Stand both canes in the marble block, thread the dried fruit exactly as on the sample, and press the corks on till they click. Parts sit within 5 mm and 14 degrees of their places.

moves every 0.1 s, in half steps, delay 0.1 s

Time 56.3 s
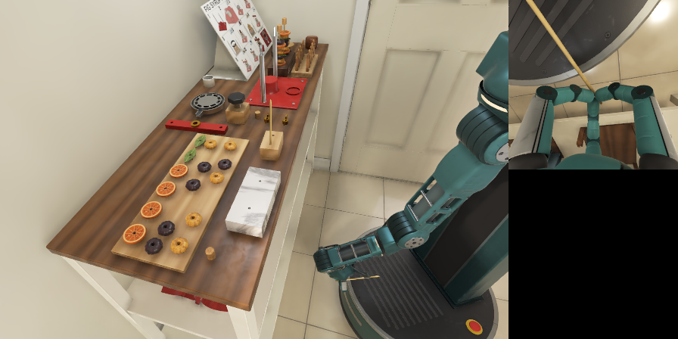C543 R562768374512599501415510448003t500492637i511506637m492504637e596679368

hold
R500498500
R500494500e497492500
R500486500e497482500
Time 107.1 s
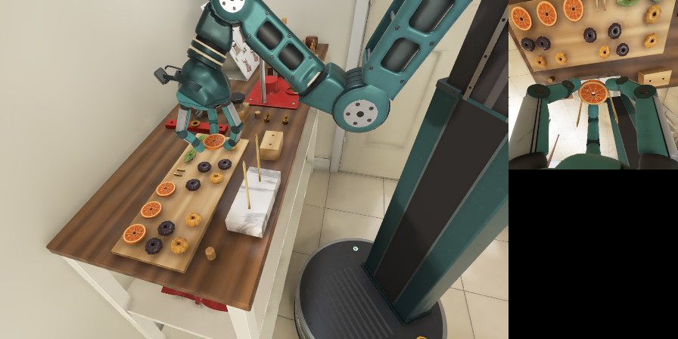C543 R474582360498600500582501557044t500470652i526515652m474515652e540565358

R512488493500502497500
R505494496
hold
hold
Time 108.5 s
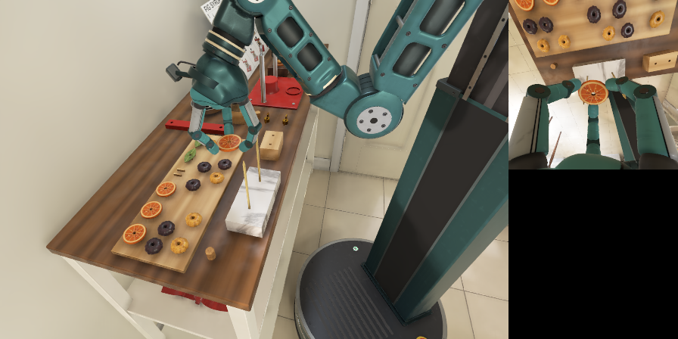C543 R481579352500600500583500556044t500470652i526515652m474515652e544566355

R528502464
R518506477
R510508487
R505512494
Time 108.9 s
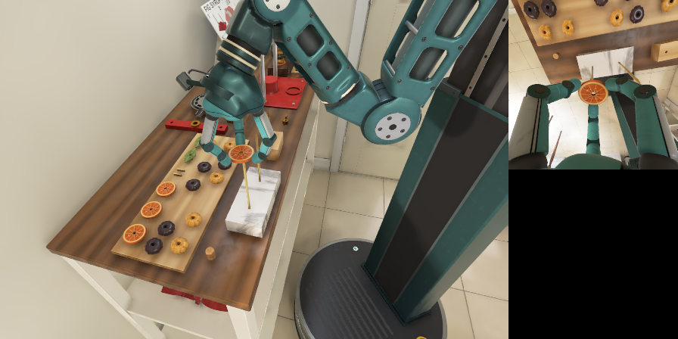C543 R486580346500600500583500556044t500470652i526515652m474515652e549568353

R503514498
R502520499
R500524500
R500534500i493495498m507495498
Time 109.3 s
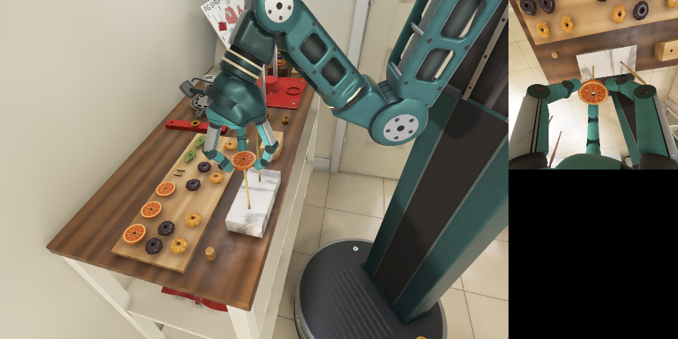C543 R486584345500600500583500556044t500470652i526515652m474515652e552568352

R498544501
R500556500i493495498m507495498
R500566500i493495497m507495497
R500568500i493495497m507495497
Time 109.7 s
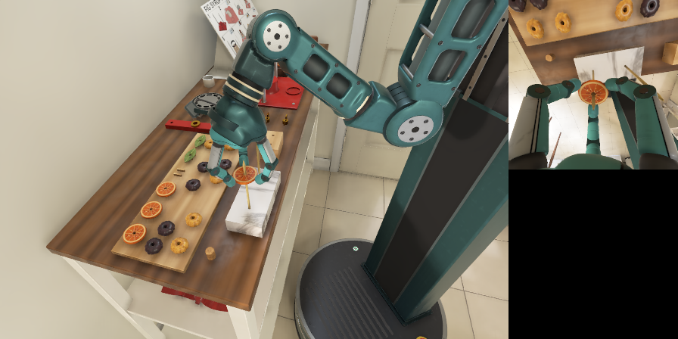C543 R486596345500600500583500556044t500470652i526515652m474515652e559569352

R500562500i493495497m507495497
R500548500i494495498m507495498
R500532500i494495498m507495498
R500516500i494495498m507495498
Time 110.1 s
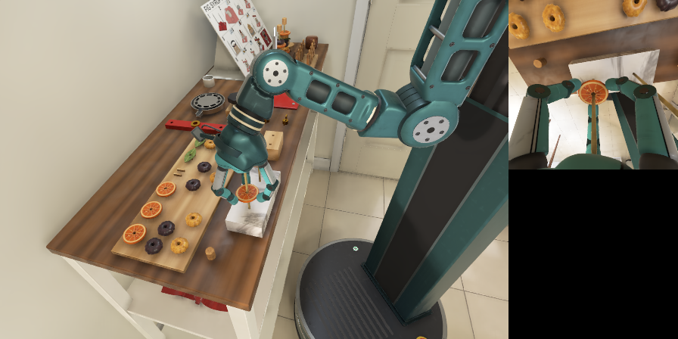C543 R486607345500600500583500556044t500470652i526515652m474515652e563569352

Ri493495498m507495498
Ri493494497m507495497
Ri493494497m507495497
Rt500504499i495496498m505496498
R500498500t500502500i498499500m502499500
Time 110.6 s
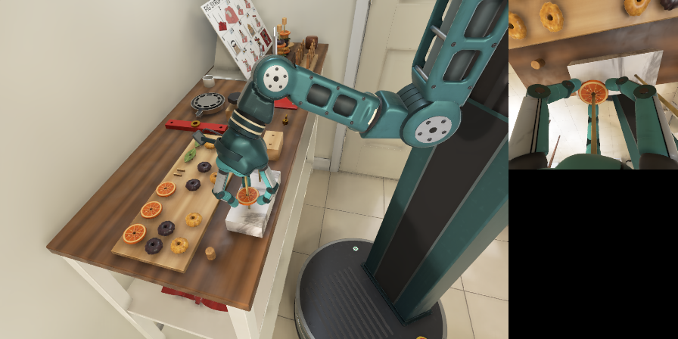C543 R486608345500600500583500556044t500470652i526515652m474515652e564569352

R500494500t500499500i501500500m499500500
R500484500t500499500i501501500m499501500
R500468500t500498500i502501500m498501500
R500444500t500498500i502501500m498501500
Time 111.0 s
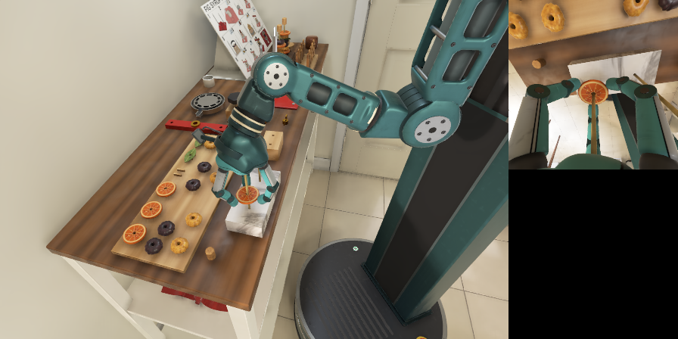C543 R486605345500600500583500556048t500468652i528516652m472516652e563569352

R500422500t500494500i505503500m495503500
R497410502t500494500i506503500m494503500
R491410504t500495500
R472428519499498498500
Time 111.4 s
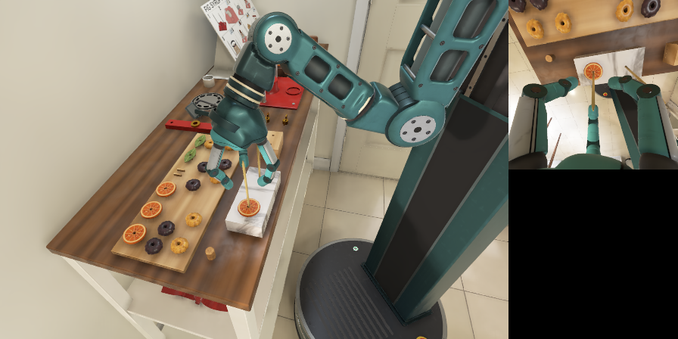C543 R486588346499600500583501556059t500462652i533519652m467519652e552568353

R448452534
R429488545500496500500
R421522548500496500500
R427552547500496500500
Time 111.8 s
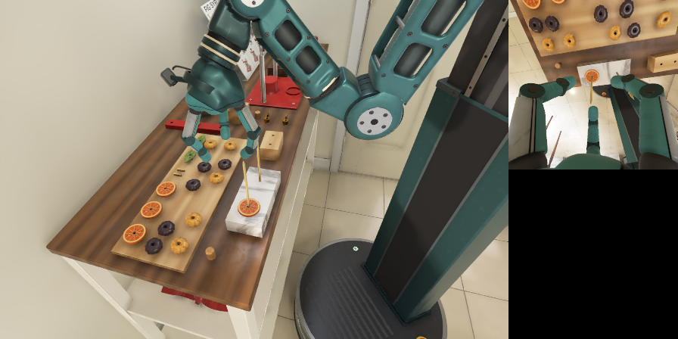C543 R474581354500600500582500558062t500461652i534520652m466520652e538565357

R437570542501496502500
R443582537501496502500
R445584533
R451578531501498502500
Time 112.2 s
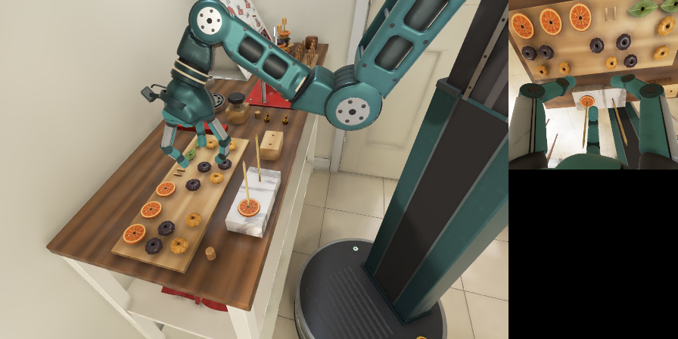C543 R460596363501600500580500560063t500461652i534520652m466520652e533562360

R456568528501498502500
R468550521500498503500
R481532512
R492516506
